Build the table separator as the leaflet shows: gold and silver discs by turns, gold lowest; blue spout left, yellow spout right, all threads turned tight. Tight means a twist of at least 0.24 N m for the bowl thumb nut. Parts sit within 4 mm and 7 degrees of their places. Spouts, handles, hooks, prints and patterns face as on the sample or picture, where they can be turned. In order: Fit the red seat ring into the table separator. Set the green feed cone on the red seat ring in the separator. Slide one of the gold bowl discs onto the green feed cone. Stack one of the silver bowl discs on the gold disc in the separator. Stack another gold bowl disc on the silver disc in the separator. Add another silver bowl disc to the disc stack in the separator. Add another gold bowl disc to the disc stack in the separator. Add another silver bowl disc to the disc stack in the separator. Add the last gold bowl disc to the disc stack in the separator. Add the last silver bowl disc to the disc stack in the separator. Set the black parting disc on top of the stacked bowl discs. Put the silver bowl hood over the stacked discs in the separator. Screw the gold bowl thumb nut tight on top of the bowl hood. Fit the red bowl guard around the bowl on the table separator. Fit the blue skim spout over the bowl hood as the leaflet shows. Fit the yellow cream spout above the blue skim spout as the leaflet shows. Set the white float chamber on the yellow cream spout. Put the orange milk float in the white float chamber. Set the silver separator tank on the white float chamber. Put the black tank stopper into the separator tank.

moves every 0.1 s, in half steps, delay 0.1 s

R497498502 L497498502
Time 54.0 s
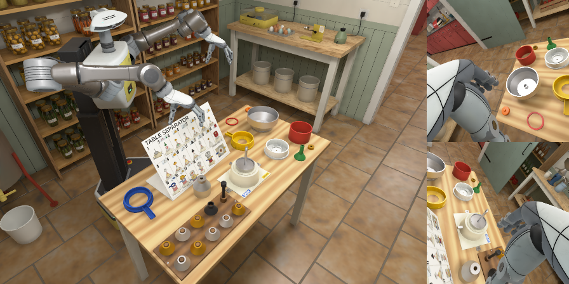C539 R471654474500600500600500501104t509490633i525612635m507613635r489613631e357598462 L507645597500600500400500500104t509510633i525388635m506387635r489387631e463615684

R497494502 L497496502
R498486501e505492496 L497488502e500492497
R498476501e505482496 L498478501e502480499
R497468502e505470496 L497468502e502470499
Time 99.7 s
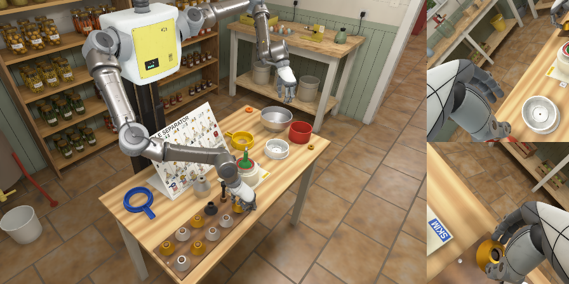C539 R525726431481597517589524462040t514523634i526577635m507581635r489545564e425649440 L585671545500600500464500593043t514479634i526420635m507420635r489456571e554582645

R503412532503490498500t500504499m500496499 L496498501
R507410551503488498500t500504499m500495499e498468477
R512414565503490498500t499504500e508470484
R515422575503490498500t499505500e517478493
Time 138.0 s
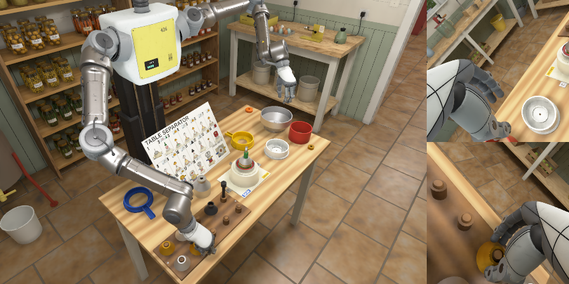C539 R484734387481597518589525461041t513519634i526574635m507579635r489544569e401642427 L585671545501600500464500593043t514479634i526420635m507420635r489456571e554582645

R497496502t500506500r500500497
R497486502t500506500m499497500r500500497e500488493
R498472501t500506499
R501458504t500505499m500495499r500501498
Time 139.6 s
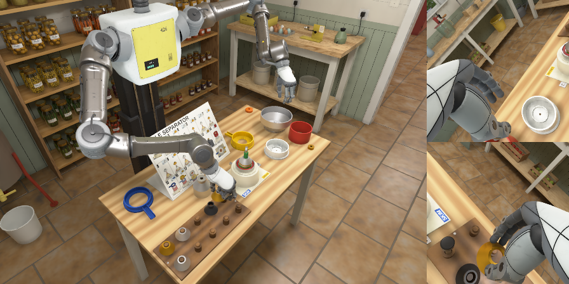C539 R507703430485597519589521461038t514521634i526571636m507578636r489545564e404637425 L585671545501600500464500593043t514479634i526420635m507420635r489456571e554582645

R546458588502500499500t499507499
R545458586503500498500t499507499
R546458585t499507499
R546458585502500499500t499507499e566498519
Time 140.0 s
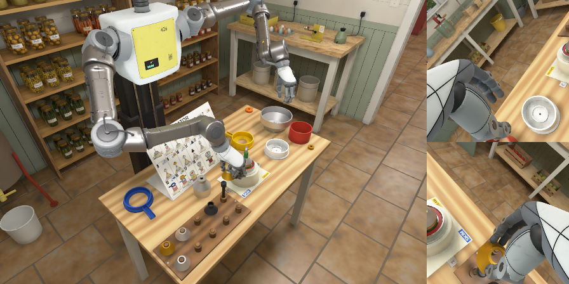C539 R518694449486597520590521461038t514521634i526571636m507578636r489545564e416639429 L585671545501600500464500593043t514479634i526420635m507420635r489456571e554582645

R545460586t499507499e567496521
R546462588500500497500t499507499e569498527
R546468588t499507499
R545484583502500496500t499507499
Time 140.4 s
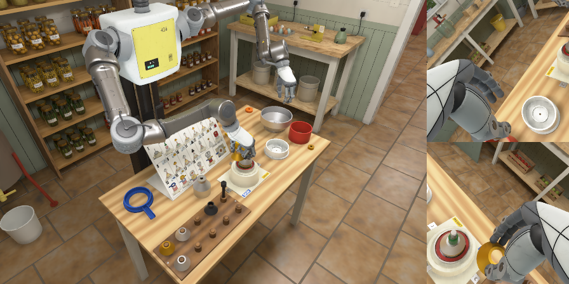C539 R529686468487597521590520461038t514521634i526571636m507578636r489545564e431639435 L585671545501600500464500593043t514479634i526420635m507420635r489456571e554582645

R541500574t499507499
R522516548t498506499
R508522521500500497500t499506499
R499514506t499506499r500500501
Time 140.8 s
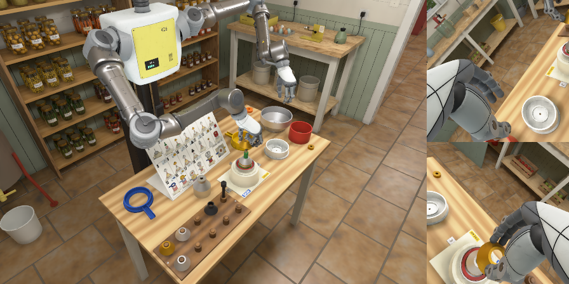C539 R536687482489597521590519461038t514521634i526571636m507578636r489545564e438642442 L585671545500600500464500593043t514479634i526420635m507420635r489456571e554582645

R497504500502500499500t499506499
Rt499506499i500499499
Rt499506499
Rt499506499
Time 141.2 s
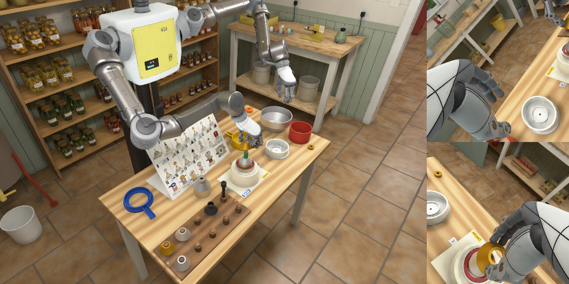C539 R536688482489597522590519461038t514520634i526571635m507578636r489545565e438642442 L584671545501600500464500593043t514479634i526420635m507420635r489456571e554582645

R498500501501500502500t499506499
R500508500504500505500t499506499
R503528500505500506500t499506499
R500548500t499506499
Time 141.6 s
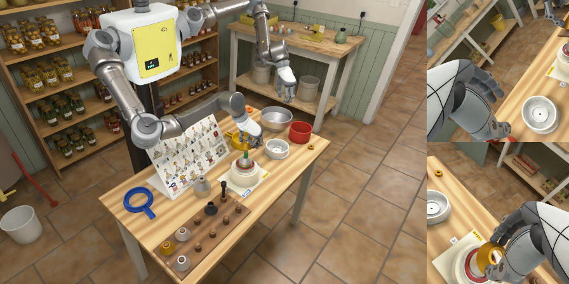C539 R537690482487596524590522462038t514520634i526571635m507578636r489545565e439643443 L585671545501600500464500593043t514479634i526420635m507420635r489456571e554582645

R497556500501500502500t499506499
R497552500t499506499e499516513
R496540501t499506499
R497530500t499507499
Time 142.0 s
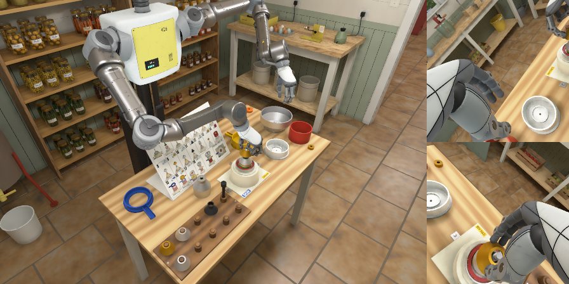C539 R537702482485596525589524462038t514520634i526571635m507578636r489545565e438647446 L585671545501600500464500593043t514479634i526420635m507420635r489456571e554582645

R498528501t499506499
R497530500t499506499
R496524501t499506499
R497514500t499505500m500496499
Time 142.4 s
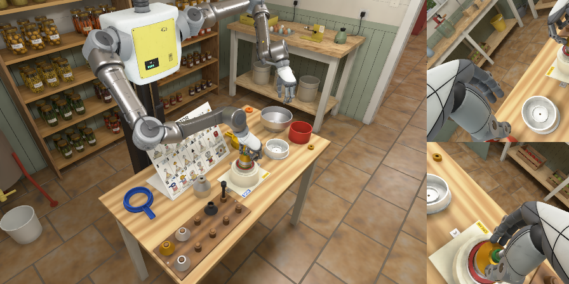C539 R537709482485596525589524462038t514520634i526571635m507578636r489545565e438650448 L585671545501600500464500593043t514479634i526420635m507420635r489456571e554582645

R497506500t500502500i499500500m500499500
R497502500t500499500i500501500m500501500
hold
Rt500499500i501501500m500501500
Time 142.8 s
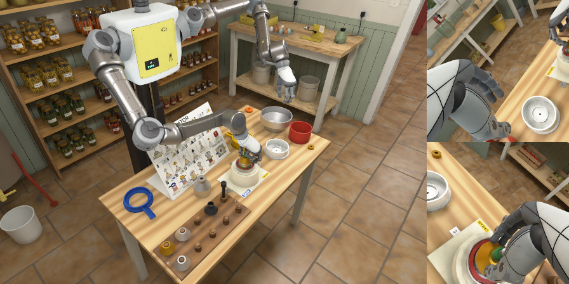C539 R537710482485596525589524462040t513519634i526572635m507579636r489545565e437650448 L585671545501600500464500593043t514479634i526420635m507420635r489456571e554582645

R497498502t500499500i500502500m500501500
Rt500497500i500504500m500503500
Ri500507500m500505499r500499502
R497498500t500499499i500509500m500504499r500499504
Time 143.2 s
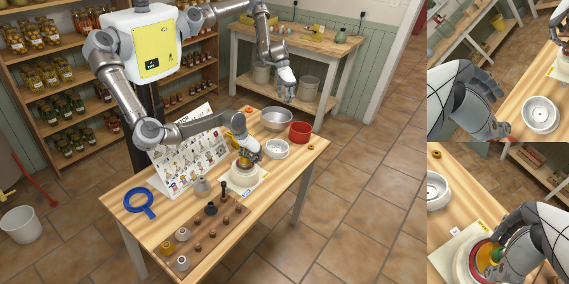C539 R537710482485596525589524462044t513517634i526575635m507581636r489545565e437650448 L585671545501600500464500593043t514479634i526420635m507420635r489456571e554582645

R496498498t500501500m500502500r500499505
Rt500502500
Ri499501500m500499500r500500502
R497498500r500500501
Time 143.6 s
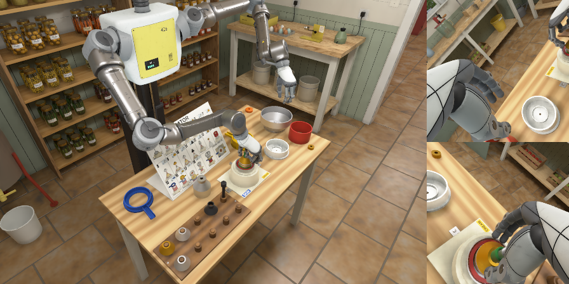C539 R537710482485596525589524462049t513518634i526583635m507583636r489544570e437650448 L585671545501600500464500593043t514479634i526420635m507420635r489456571e554582645

Rr500500501
hold
R497492500
R497480500
R493466497
R487454489498500501500
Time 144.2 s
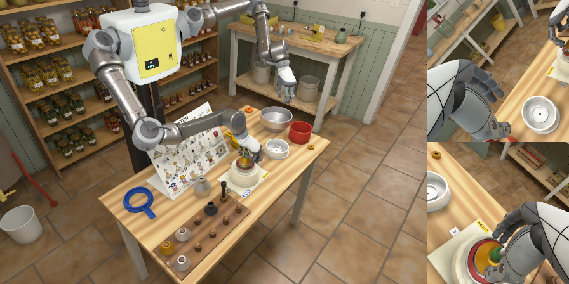C539 R537708482485596525589524462048t513518634i525583635m507583635r489544571e437649447 L585671545501600500464500593043t514479634i526420635m507420635r489456571e554582645

R473452473t499497500i500504500m499504500
R453462448498500501500t499496500e462474454
R435478431e443476448
R429490423498498501500m500501500
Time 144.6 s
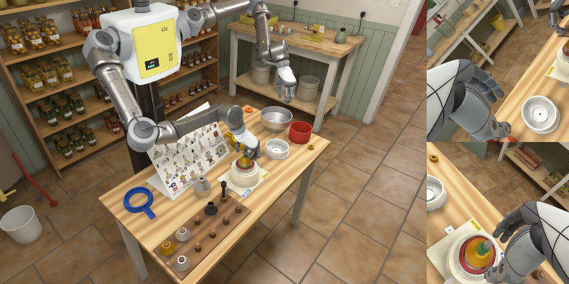C539 R530699474485596523589523461055t513516634i525586635m506587635r489544571e428644438 L585671545500600500464500593043t514479634i526420635m507420635r489456571e554582645

R429500423
R431506424
R431510424500500503500
R432510423
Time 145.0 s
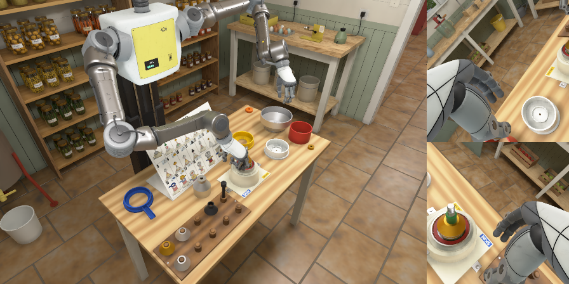C539 R515700457484596522589524462056t513514634i525587635m507587635r489544571e412642430 L585671545501600500464500593043t514479634i526420635m507420635r489456571e554582645

R429510423498500501500e431478473
R429510423e431476476
R429510423498500501500e434476481
R431510424e439476484
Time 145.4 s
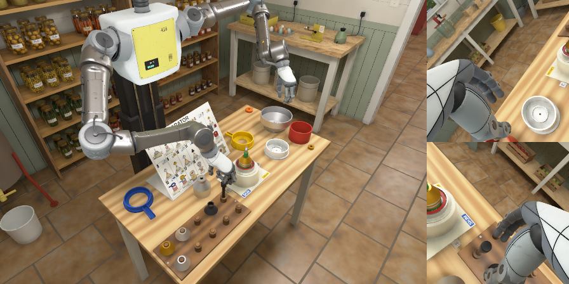C539 R501702440483596521589524462056t513514634i525587635m507587635r489544571e396637424 L585671545500600500464500593043t514479634i526420635m507420635r489456571e554582645

R431512424498500501500e442476488
R431512424e446476490
R431514424498500501500e450476492
R432520426e455480496
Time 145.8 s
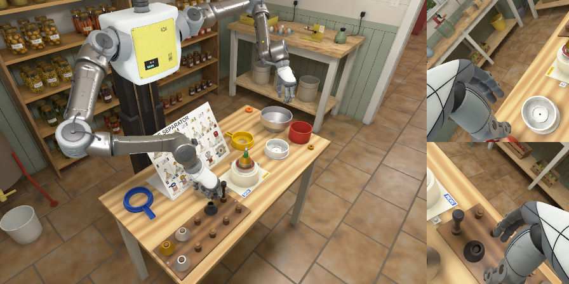C539 R486705423483596520589524462056t513514634i525587635m507587635r489544571e383632422 L585671545501600500464500593043t514479634i526420635m507420635r489456571e554582645

R436528428497502500500e462486498
R438538431
R445550441497500502500
R458562456
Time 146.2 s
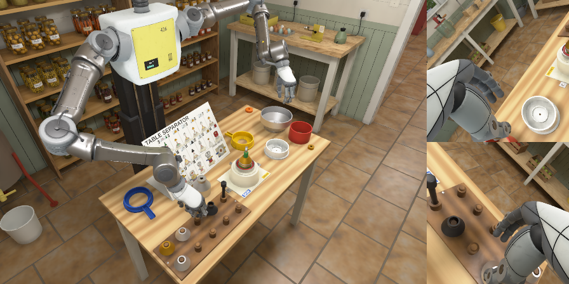C539 R473712407483597519589524461056t513514634i525587635m507587635r489544571e375630422 L584671545501600500464500593043t514479634i526420635m507420635r489456571e554582645

R474560474
R487542489497500500500
R496522498
R498508501
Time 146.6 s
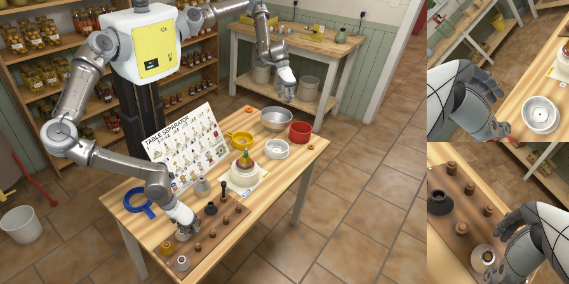C539 R468724402482597518589524461056t513514634i525587635m507587635r489544571e376634424 L585671545501600500464500593043t514479634i526420635m507420635r489456571e554582645

hold
hold
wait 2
R500498503
hold
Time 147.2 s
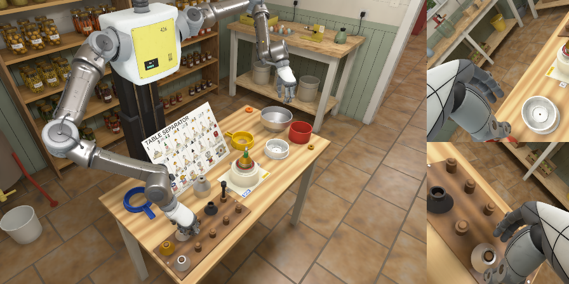C539 R468724402482597518589524460056t513514634i525587635m507587635r489544571e376634424 L584671545501600500464500593043t514479634i526420635m507420635r489456571e554582645

hold
hold
R498508501
R498520501
R498532504
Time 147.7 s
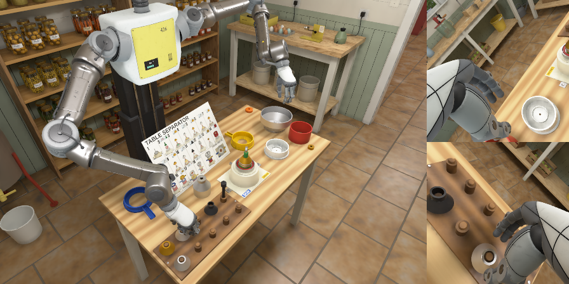C539 R468726402482597518589524461056t513514634i525587635m507587635r489544571e377636424 L584671545501600500464500593043t514479634i526420635m507420635r489456571e554582645

R498538504
R497532502
R497522500t500502500i500498501m500498500
R498512501t501505500i500495501m500495500
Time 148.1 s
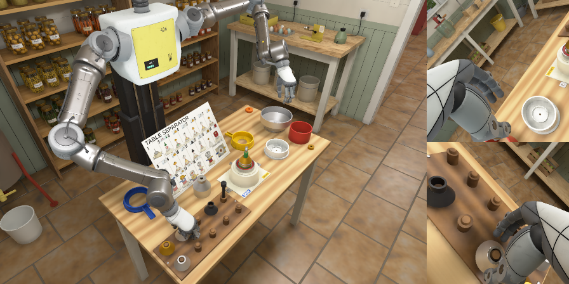C539 R468733402482597518589524460056t513514634i525587635m507587635r489544571e378640426 L585671545501600500464500593043t514479634i526420635m507420635r489456571e554582645

Rt501505500i500495500m500495500
Rt501505500i500495500m500495500
Rt501504500i500494500m500495500
Rt501504500m500495500
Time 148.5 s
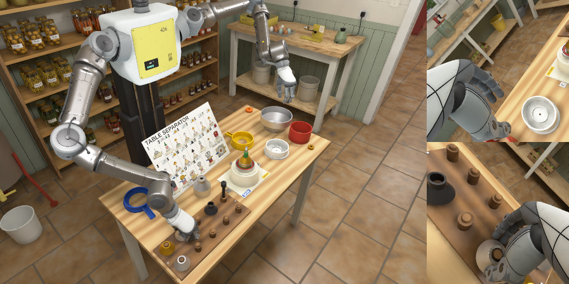C539 R468734402482597518589524460045t513520634i525581636m507581636r489544571e379640426 L584671545501600500464500593043t514479634i526420635m507420635r489456571e554582645

R498500501t500499500i500494500m500500499
Ri500494500
Rt500502500i500498500m500498500
Rt501509499i500498499m500496500r500500498
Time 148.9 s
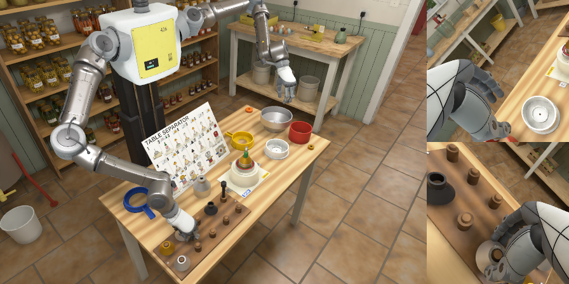C539 R468734402482597518589524460043t513518634i526575636m507580635r489544571e379640427 L584671545501600500464500593043t514479634i526420635m507420635r489456571e554582645

Ri500499499r500500497
Rt501509499i500498499m500496499r500500497
Rr500500497
R498498501t501507499r500500497
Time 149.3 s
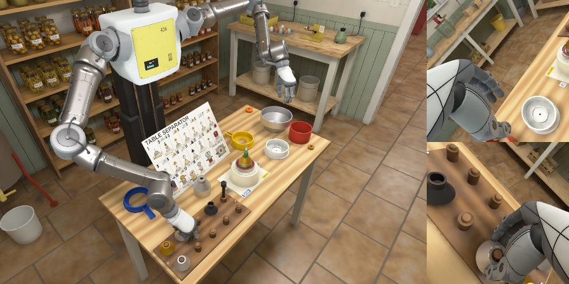C539 R468734402482597518589524460040t514520634i526575635m507579635r489544568e379640427 L584671545501600500464500593043t514479634i526420635m507420635r489456571e554582645

R498488501t501507499r500500497
R498474501
R501460504r500501498
R507450510
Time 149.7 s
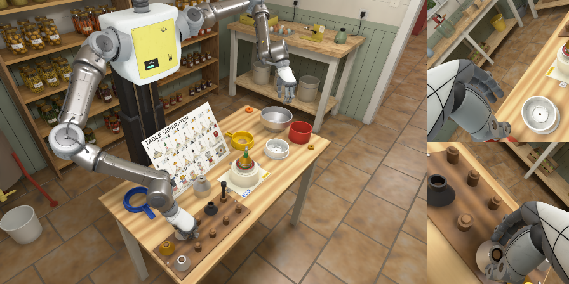C539 R468731402482597518589524460040t514521634i526575635m507579635r489544565e377638425 L585671545501600500464500593043t514479634i526420635m507420635r489456571e554582645

R523446528502500499500
R542446551
R554448565502500499500e530496493
R560450570e538498495
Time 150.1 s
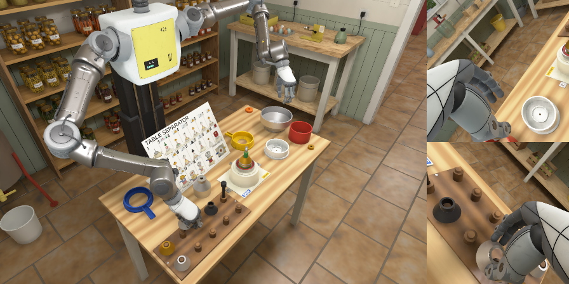C539 R475719410483597518589523460040t514521634i526575635m507579635r489545564e379636424 L584671545501600500464500593043t514479634i526420635m507420635r489456571e554582645

R562454572502500499500
R562454572
R561456574502500499500
R561458574503500498500
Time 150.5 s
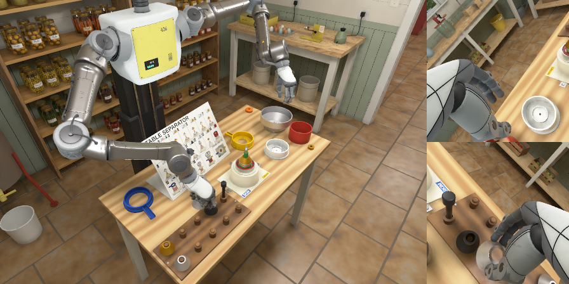C539 R489709426483597519589523460040t514521634i526575635m507579635r489545564e388637424 L585671545501600500464500593043t514479634i526420635m507420635r489456571e554582645

R560458573
R562458572
R563458573500500497500e569504507
R561458574
